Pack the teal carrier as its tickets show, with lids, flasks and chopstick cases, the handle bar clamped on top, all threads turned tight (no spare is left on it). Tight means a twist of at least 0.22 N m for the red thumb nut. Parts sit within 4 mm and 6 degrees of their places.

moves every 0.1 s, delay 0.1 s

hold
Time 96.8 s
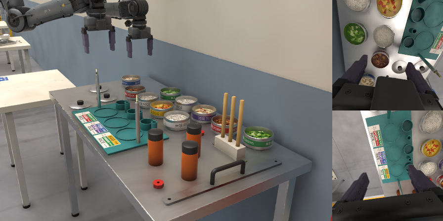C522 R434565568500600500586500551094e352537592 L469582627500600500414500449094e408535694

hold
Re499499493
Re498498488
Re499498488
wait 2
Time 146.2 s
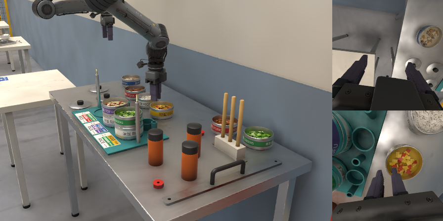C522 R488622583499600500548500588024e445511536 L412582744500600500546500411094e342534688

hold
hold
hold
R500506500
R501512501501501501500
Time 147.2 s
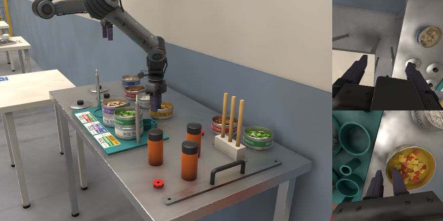C522 R488634582499600501549500587018e444517542 L412582745500600500546500411094e342534688

R500501500
hold
hold
R499489498
R497477494
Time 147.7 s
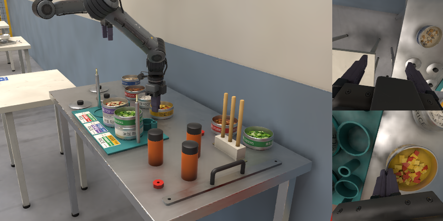C522 R488634582499600500549500587005e444517542 L412582745500600500546500411094e342534688

R494467486
R488461478e498463469
R484460471e499453466
R482463468500500500500e500449469
R483470470e505449475
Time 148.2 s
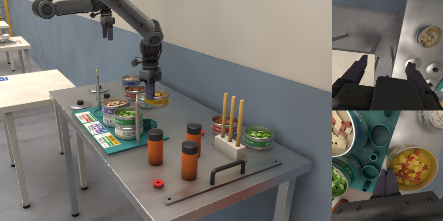C522 R482614571500600500549500587005e442500528 L412582744500600500546500411094e342534687

R484476473e510451482
R485480476e499461486
R486485477e482478490
R486490476e460497493
R486492475500500499500e439512498
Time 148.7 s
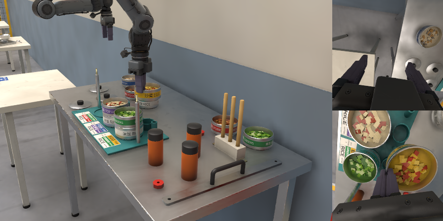C522 R473602555499600500549500587005e436479518 L412582745500600500546500411094e342534687

R482494469e426520506
R477497460e425522515
R474501456e437519519
R475503458e453513518
R481504467e469510515
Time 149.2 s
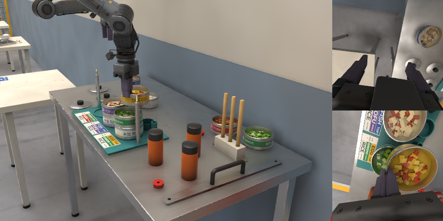C522 R462601536500600500549500587005e405487523 L412582744500600500546500411094e342534687

R487503478e480510512
R494502488e489508508
hold
R501499499
hold
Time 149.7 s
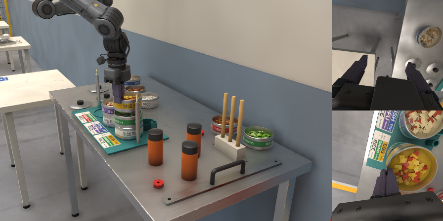C522 R457603527500600500549500587005e395491528 L412582745500600500546500411094e342534688

hold
hold
R501499500502500499500e497505504
R500501500e496509507
R499504500502500500500e498510507
R500507500501500500500e499511507
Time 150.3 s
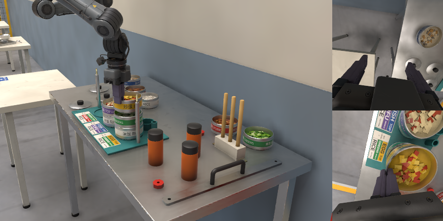C522 R456604527500600501549499587005e394493530 L412582745500600500546500411094e342534688

R501509500e499512507
R501509501e499512507
R500506500e498510507
R500503500e498506505
hold
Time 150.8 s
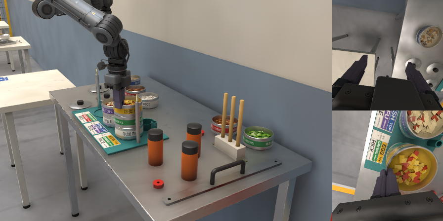C522 R457608527500600502549498587005e393500533 L412582745500600500546500411094e342534688

hold
R500499500
hold
hold
hold
R500500500500500500517
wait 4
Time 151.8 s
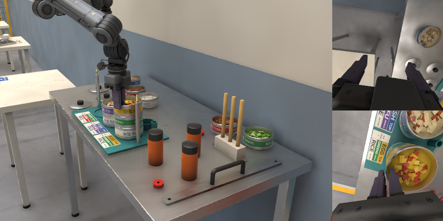C522 R457608527500600501549499587020e393500534 L412582744500600500546500411094e342534688

hold
R500499500
R500492500e496501503
R501482501e491504508
R503473507e490504508
R506467514e494499502
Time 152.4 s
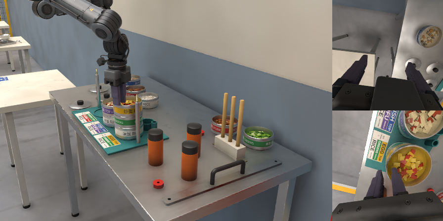C522 R457602528500600502549498587022e391501536 L412582744500600500546500411094e342534688

R512476526
R517490538
R520498545
R521499545e524510496
R521501544499500500500e531504489
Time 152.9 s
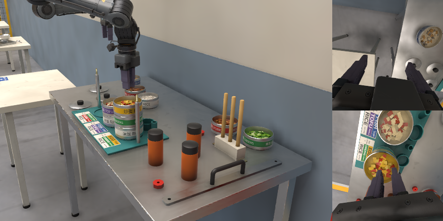C522 R465594546500600501549499587022e393504537 L412582745500600500546500411094e341534688

R520504544e536503489
R518513542e539504491
R517522538e535511500
R515526533e525521512
R513526530500500500500
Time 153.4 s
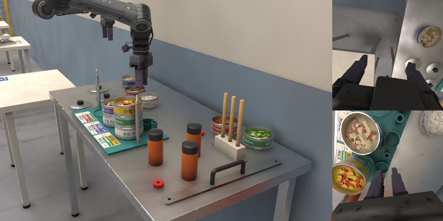C522 R476601569500600500549500587022e412508533 L412582744500600500546500411094e341534688

R509521522
R506514514
R502507506
hold
R500500500
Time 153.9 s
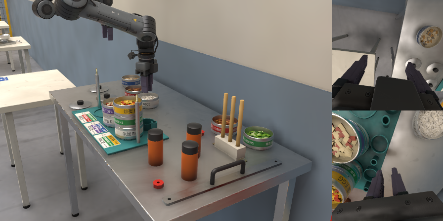C522 R479610578500600500549500587022e418516539 L412582744500600500546500411094e341534688

hold
hold
B496506500
B490517500
B483530500
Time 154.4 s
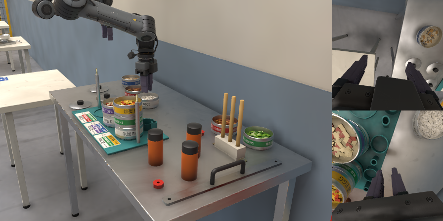C522 R478609579500600500549500587022e417517540 L411582745500600500546500411094e341534688

B477541500
B473547500
B472549500
B473547500
B476541500
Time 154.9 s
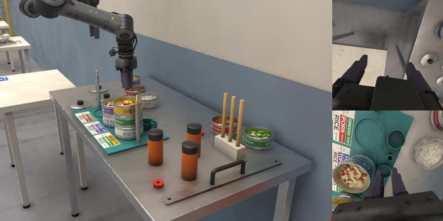C522 R454610594500600500549500587022e396517554 L387582761500600500546500411094e319534702

R501499499 B481532500
B488520500
B495507500
hold
hold
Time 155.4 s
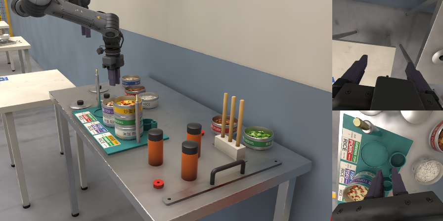C522 R442609601500600500549500587022e381516563 L375582768500600500546500411094e304534711

hold
hold
hold
R501502511500499500500
R501504524500498500500
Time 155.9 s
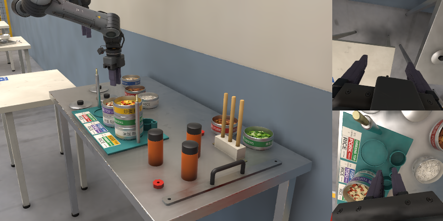C522 R442610603500600500548500587022e382517564 L375582768500600500546500411094e305534711

R501506538500497500500
R502507547500496500500
R503508552500496500500
R502508553500496500500
R501508553500496500500
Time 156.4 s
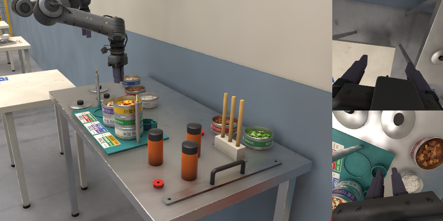C522 R443613626500600500543500590022e387526574 L375582768500600500546500411094e304534711

R502508553500495500500
R503509553500495500500
R502508553500496500500
R502508553501496500500
R502508553501496500500e522508531
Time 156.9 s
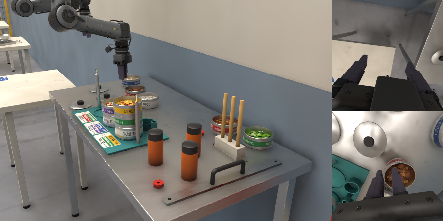C522 R444618656500600500535500594022e394536593 L375582768500600500546500411094e304534711

R502508553500496500500
R502508553500495500500
R501508551500495500500
R502507546500496500500
R502505535
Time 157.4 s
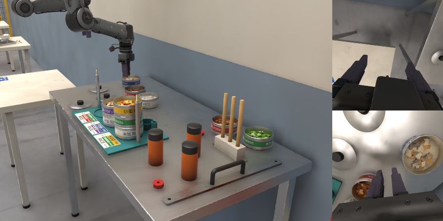C522 R445623685500600499527501596022e406539612 L375582768500600500546500411094e304534711

R501503522501498500500
R500502510
R500500503
hold
hold
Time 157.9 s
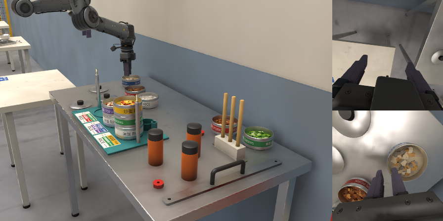C522 R446624693500600500524500597022e410539621 L375582768500600500546500411094e304534711

hold
hold
R499506501
R499513502
R500517501
R501519500500500500478
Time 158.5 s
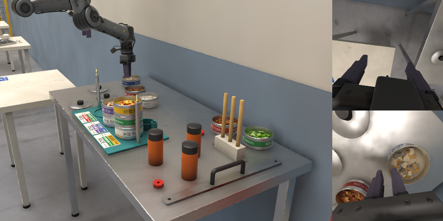C522 R446628694500600500524500597022e411539621 L375582768500600500546500411094e305534711

R500516500e508497503
R500510500
R500505499
hold
hold
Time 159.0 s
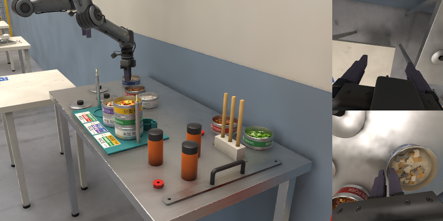C522 R446634693500600500524500597007e414538623 L375582768500600500546500411094e304534711

R500500500
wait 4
R500491495
R499481488
R500475475
R500472464
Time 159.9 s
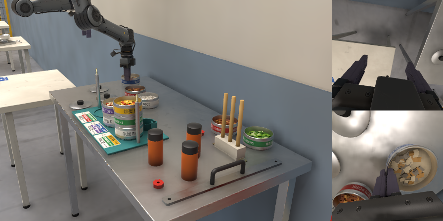C522 R445630691500600500524500597006e412538620 L375582768500600500546500411094e305534711

R500473457
R499476455e478499469
R499482452
R500487450
R499490449500501500500
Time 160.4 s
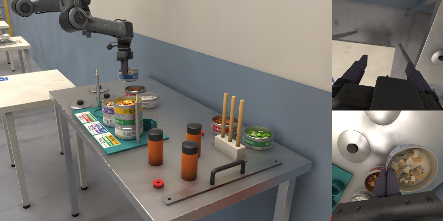C522 R445616664500600500524500597006e398538599 L375582768500600500546500411094e305534711

R499491450
R499491449e490486463
R500491449e493483461
R500491449
R499491450
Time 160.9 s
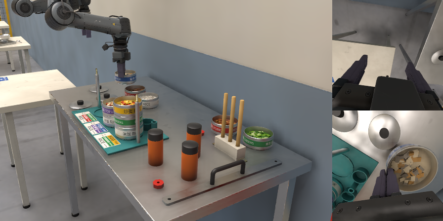C522 R444612639500600500525500597006e393532584 L375582768500600500546500411094e305534711

R499491449
R499491449500500499500
R499491449
R499491449
R500491449
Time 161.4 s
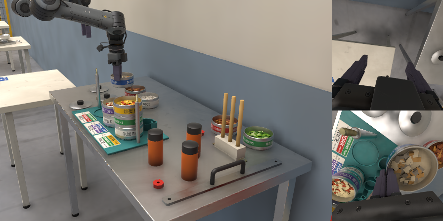C522 R444607610500600500525500597006e386519565 L375582768500600500546500411094e305534711

R499491449
R499493449
R499495448
R499496448
R499498449
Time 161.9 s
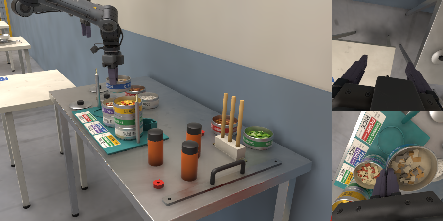C522 R443603581500600500525500597006e380505554 L375582768500600500546500411094e305534711

R500499451
R499499456
R499499467
R499499478
R500499490
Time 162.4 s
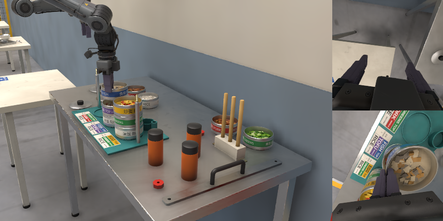C522 R443603555500600500525500597006e377498549 L375582768500600500546500411094e305534711

R500499497
hold
hold
R502499500502500500500
R504500500503500501500
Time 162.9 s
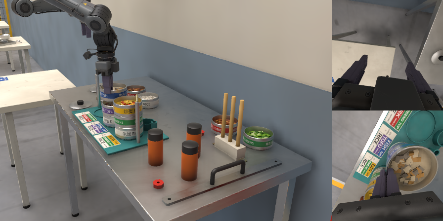C522 R443603554500600500525500597006e377498549 L375582768500600500546500411094e305534711

R503502500
R501505501
R499509501
R500510500
R501507499
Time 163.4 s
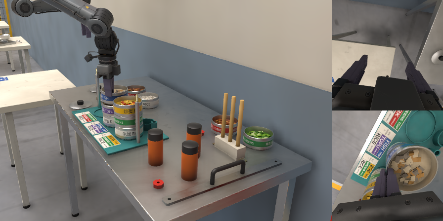C522 R443606554499600501525499597006e380499550 L375582768500600500546500411094e304534711

R501504500
R501502500
hold
hold
R500499500
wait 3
R500500500500500500516
hold
hold
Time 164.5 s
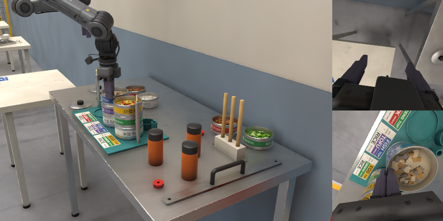C522 R444608554500600501525499597006e380500550 L375582768500600500546500411094e304534711

hold
hold
hold
R500496500
R500486500
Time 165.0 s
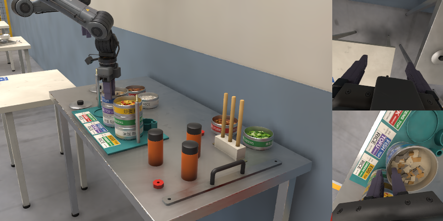C522 R444608554500600501525499597022e380500550 L375582768500600500546500411094e304534711

R502476503500498500500
R507469510500495500500
R514470519500491500500
R520483529500486500500
R525495536500483500500
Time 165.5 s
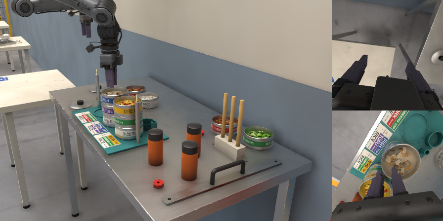C522 R448594560500600501514499599022e383496547 L375582768500600500546500411094e305534711

R526500538500482500500
R526500537500482500503
R526502537500482500500
R526507537500482499500
R525517537500482499500
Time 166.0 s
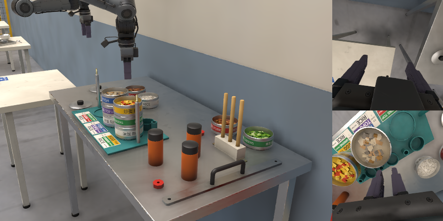C522 R463595581500600501480499598022e403499551 L375582768500600500546500411094e304534711

R525526536500483500503
R525530535500483500500
R524531535500483500500
R523532535500483500500
R523531534500484499500
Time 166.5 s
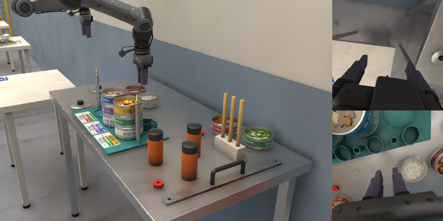C522 R476610600499600500448500586025e419513567 L375582768500600500546500411094e304534711

R522529533500485499500
R519525528500487500500
R514518520500490500500
R509511511500494499500
R504505505
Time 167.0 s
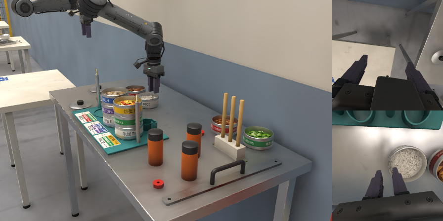C522 R486623615499600500430500571025e428519581 L375582768500600500546500411094e304534711

hold
R500500500500500500500
hold
R499502500
R498507500
R498513500
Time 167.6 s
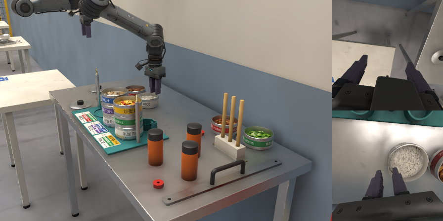C522 R487625616500600500428500570025e429520583 L375582768500600500546500411094e304534711

R499517501
R500517500499500500475
R500514499
R500509500
hold
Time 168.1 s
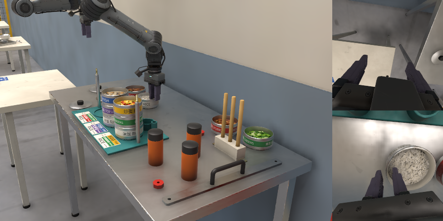C522 R486633616500600499428500570025e430522587 L375582768500600500546500411094e304534711

hold
R500500500
hold
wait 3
R500489500
R499476499500499500500
